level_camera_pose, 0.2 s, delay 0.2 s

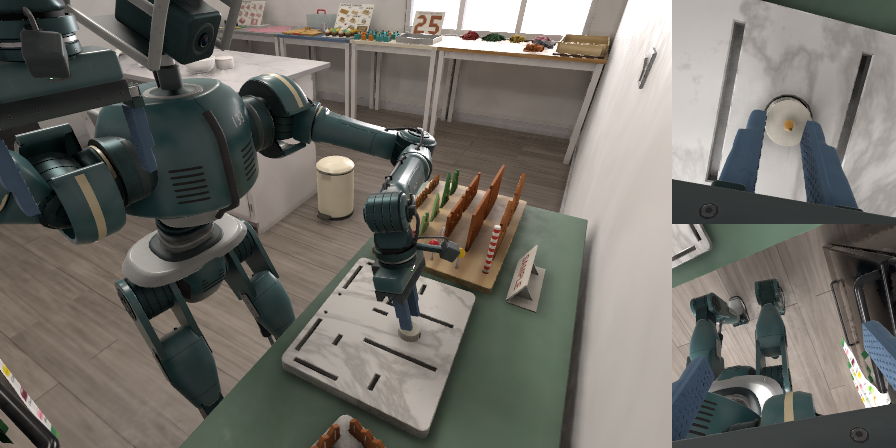R -259 180 362, 0 100 0, -64 0 -77, 110. L 124 514 476, 23 96 -14, -49 -1 -87, 27. Base. Camera 573, -1 55 83, 100 1 0
R435545341500600500436500423110 L531629369523596486451499413027 B500500500

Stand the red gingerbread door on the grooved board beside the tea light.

L533621385521598493429510430024
